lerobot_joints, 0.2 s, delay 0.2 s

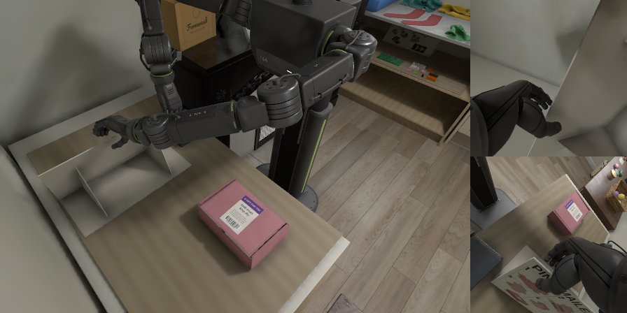R joints 118 34 -123 105 109 -61 -33, 482 -141 266, 9 -50 -86, -1 86 -50, 33, tips 13 17 104, 17 62 105, 3 63 105, -10 63 102, -23 65 92. L joints 89 4 -111 52 7 18 63, 675 -141 268, 50 -42 -75, -1 87 -49, 33, tips 12 -17 105, 17 -62 105, 4 -63 105, -11 -63 102, -24 -65 92. Torso joints 773. Base. Camera 829 510 824, -48 -48 -73, -72 69 2
{"right_j1.pos": 117.8, "right_j2.pos": 34.0, "right_j3.pos": -122.9, "right_j4.pos": 104.6, "right_j5.pos": 109.0, "right_j6.pos": -61.5, "right_j7.pos": -32.8, "right_grip.pos": 41, "right_thumb_x.pos": 12.6, "right_thumb_y.pos": 16.6, "right_thumb_z.pos": 104.4, "right_index_x.pos": 17.4, "right_index_y.pos": 62.4, "right_index_z.pos": 105.2, "right_middle_x.pos": 3.1, "right_middle_y.pos": 62.5, "right_middle_z.pos": 105.1, "right_ring_x.pos": -10.1, "right_ring_y.pos": 62.7, "right_ring_z.pos": 102.1, "right_little_x.pos": -23.0, "right_little_y.pos": 64.6, "right_little_z.pos": 92.0, "left_j1.pos": 89.3, "left_j2.pos": 4.2, "left_j3.pos": -110.6, "left_j4.pos": 52.3, "left_j5.pos": 7.1, "left_j6.pos": 17.5, "left_j7.pos": 62.5, "left_grip.pos": 41, "left_thumb_x.pos": 12.1, "left_thumb_y.pos": -16.7, "left_thumb_z.pos": 104.5, "left_index_x.pos": 17.4, "left_index_y.pos": -62.3, "left_index_z.pos": 105.4, "left_middle_x.pos": 3.7, "left_middle_y.pos": -62.7, "left_middle_z.pos": 104.9, "left_ring_x.pos": -10.6, "left_ring_y.pos": -62.9, "left_ring_z.pos": 101.8, "left_little_x.pos": -23.7, "left_little_y.pos": -64.7, "left_little_z.pos": 91.6, "t1.pos": 772.7, "forward.pos": 0.0, "left.pos": 0.0, "turn_left.pos": 0.0}

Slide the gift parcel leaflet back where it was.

{"right_j1.pos": 120.1, "right_j2.pos": 31.5, "right_j3.pos": -119.1, "right_j4.pos": 102.7, "right_j5.pos": 112.7, "right_j6.pos": -65.7, "right_j7.pos": -32.0, "right_grip.pos": 44, "right_thumb_x.pos": 12.7, "right_thumb_y.pos": 15.4, "right_thumb_z.pos": 104.4, "right_index_x.pos": 17.3, "right_index_y.pos": 63.2, "right_index_z.pos": 105.1, "right_middle_x.pos": 3.2, "right_middle_y.pos": 63.3, "right_middle_z.pos": 105.0, "right_ring_x.pos": -10.1, "right_ring_y.pos": 63.4, "right_ring_z.pos": 102.0, "right_little_x.pos": -23.0, "right_little_y.pos": 65.2, "right_little_z.pos": 92.0, "left_j1.pos": 95.1, "left_j2.pos": 8.4, "left_j3.pos": -112.6, "left_j4.pos": 58.2, "left_j5.pos": 7.6, "left_j6.pos": 17.5, "left_j7.pos": 66.1, "left_grip.pos": 44, "left_thumb_x.pos": 12.2, "left_thumb_y.pos": -15.5, "left_thumb_z.pos": 104.5, "left_index_x.pos": 17.3, "left_index_y.pos": -63.1, "left_index_z.pos": 105.4, "left_middle_x.pos": 3.7, "left_middle_y.pos": -63.6, "left_middle_z.pos": 104.9, "left_ring_x.pos": -10.6, "left_ring_y.pos": -63.7, "left_ring_z.pos": 101.8, "left_little_x.pos": -23.6, "left_little_y.pos": -65.5, "left_little_z.pos": 91.6, "t1.pos": 772.6, "forward.pos": 0.0, "left.pos": 0.2, "turn_left.pos": 0.0}
